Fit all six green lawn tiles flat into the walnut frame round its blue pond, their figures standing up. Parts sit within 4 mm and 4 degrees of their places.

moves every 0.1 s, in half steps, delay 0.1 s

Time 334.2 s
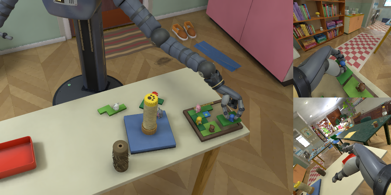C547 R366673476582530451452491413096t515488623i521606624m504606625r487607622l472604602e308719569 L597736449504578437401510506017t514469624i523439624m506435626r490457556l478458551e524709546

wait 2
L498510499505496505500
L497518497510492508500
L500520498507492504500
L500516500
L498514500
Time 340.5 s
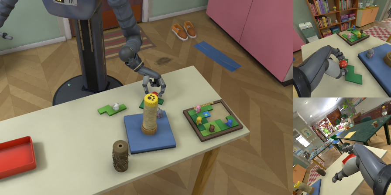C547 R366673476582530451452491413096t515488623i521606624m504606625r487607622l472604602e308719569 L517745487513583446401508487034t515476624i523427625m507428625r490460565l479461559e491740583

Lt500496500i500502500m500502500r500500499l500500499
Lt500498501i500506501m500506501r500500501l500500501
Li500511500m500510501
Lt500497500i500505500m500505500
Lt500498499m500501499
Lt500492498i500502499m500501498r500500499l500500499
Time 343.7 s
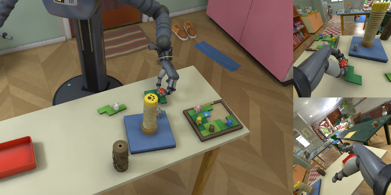C547 R366673476582530451452491413096t515488623i521606624m504606625r487607622l472604602e308719569 L527740488463583458434508575025t515473624i524432626m506433625r490457556l478459551e530707607

L514500499500536502500e538446489
L512502499498532500500e516480488
L508504500498526500500e507494488
L504510499500516500500
L500520502
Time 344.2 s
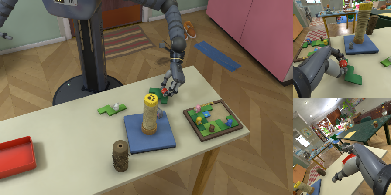C547 R366673476582530451452491413096t515488623i521606624m504606625r487607622l472604602e308719569 L530741488452582470458509591025t515473624i524432626m506433625r490457556l478459551e536699604

L499518502
L499514502
L500510500
L500506500
L500502500
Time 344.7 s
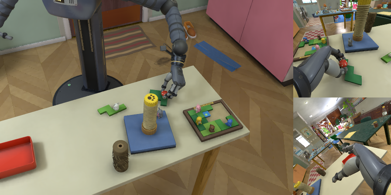C547 R366673476582530451452491413096t515488623i521606624m504606625r487607622l472604602e308719569 L530745488452583471459508591025t515473624i524432626m506433625r490457556l478459551e535700604

hold
hold
Lt501494499i499504499m500502500
Lt500501500i500501500m500501500
Lt500502500i500498500m500499500
Lt500502500i500497500m500497500
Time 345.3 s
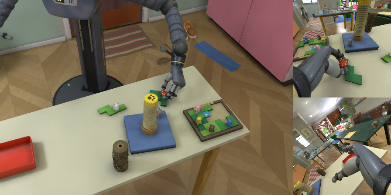C547 R366673476582530451452491413096t515488623i521606624m504606625r487607622l472604602e308719569 L530745488452583471459508591028t515475624i524432626m506433625r490457556l478459551e535700604

Lt500503500i500496500m500496500
Lt500506500i500493500m500493500r500501502l500501501
Li500495500r500504503l500502505
Lr500501505l500501504
Lr500501504l501501503
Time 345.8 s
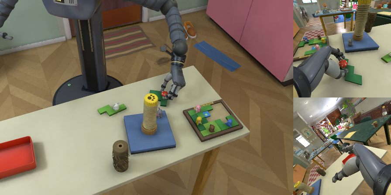C547 R366673476582530451452491413096t515488623i521606624m504606625r487607622l472604602e308719569 L530745488452583471459508591040t515480624i524425626m506426625r490459557l478460552e535700604

Lr500499505l501500502
L500496500t500503500i500497500m500497500r500501505
L498488500l500500502
L496470501r500500502
L492450500r500500501l500500502
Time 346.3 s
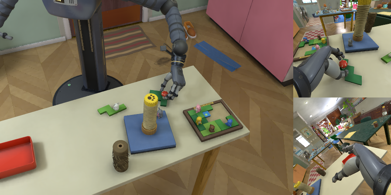C547 R366673476582530451452491413096t515488623i521606624m504606625r487607622l472604602e308719569 L529743488451583471459508591047t515484624i524422626m506422625r490460565l478461557e536699604

L474448496498498500500t500497500i500502500m500501500l501500502e499500502
L445462486496494499500t501492499i500504499m500504499r500500499l501500501e493512497
L421480477495492497500t500498500i500502500m500501500r500500501l500500501e491524488
L403492473495490497500t500494499i500504499m500503499r500500499l500500499
L397498471493490497500t500500501i500501500m500501500r500500501l500500501
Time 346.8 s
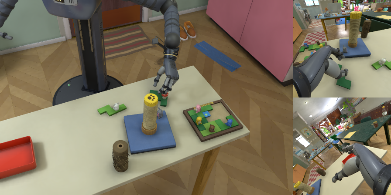C547 R366673476582530451452491413096t515488623i521606624m504606625r487607622l472604602e308719569 L519733486454582467456511589040t515479624i524425625m506424625r490460565l479461559e535701603

L396500469491488496500t500495500i500503500m500503500r500500499l500500499
L396500469493488496500t500503501i500499501m500500501r500500501l500500501
L394500469493488497500t500503500
L398500468493488496500i500499500
L405502471495490495500
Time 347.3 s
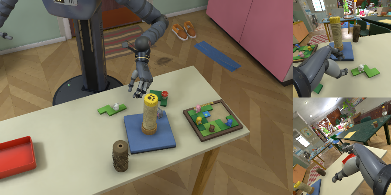C547 R366673476582531451451491413096t515488623i521606624m504606625r487607622l472604602e308719569 L488733476461581456446518582039t515480624i524426626m506426626r490460566l478461559e519725588

L423504477495492497500
L452504487
L478502493498498499500
hold
L500502500
